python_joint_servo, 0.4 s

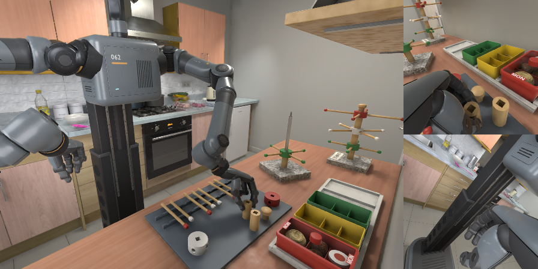R joints -12 92 -23 113 -61 87 49, 233 -302 189, -15 12 -98, -76 62 19, 22, tips 17 27 123, 25 66 125, 6 66 125, -13 41 66. L joints 74 25 -102 71 -142 71 -19, 614 74 57, 43 -19 -88, -41 -91 0, 20, tips 17 -27 123, 25 -63 125, 6 -63 124, -13 -41 64. Torso joints 832. Base. Camera 872 -457 474, -62 72 -30, 76 65 0
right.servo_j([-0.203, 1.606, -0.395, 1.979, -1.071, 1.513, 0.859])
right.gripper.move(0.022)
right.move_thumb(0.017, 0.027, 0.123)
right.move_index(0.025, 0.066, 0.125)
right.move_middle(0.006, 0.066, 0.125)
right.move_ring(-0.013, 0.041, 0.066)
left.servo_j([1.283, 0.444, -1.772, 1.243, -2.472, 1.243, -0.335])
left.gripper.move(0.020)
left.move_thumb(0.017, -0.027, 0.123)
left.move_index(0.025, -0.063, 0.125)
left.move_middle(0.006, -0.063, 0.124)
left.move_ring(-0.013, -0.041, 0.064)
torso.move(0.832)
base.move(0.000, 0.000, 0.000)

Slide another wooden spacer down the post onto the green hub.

right.servo_j([-0.204, 1.607, -0.394, 1.980, -1.071, 1.512, 0.859])
right.gripper.move(0.023)
right.move_index(0.025, 0.067, 0.124)
left.servo_j([1.313, 0.477, -1.754, 1.295, -2.441, 1.279, -0.329])
left.gripper.move(0.005)
left.move_thumb(0.021, -0.066, 0.106)
left.move_index(0.023, -0.042, 0.117)
left.move_middle(0.006, -0.043, 0.114)
left.move_ring(-0.013, -0.041, 0.059)
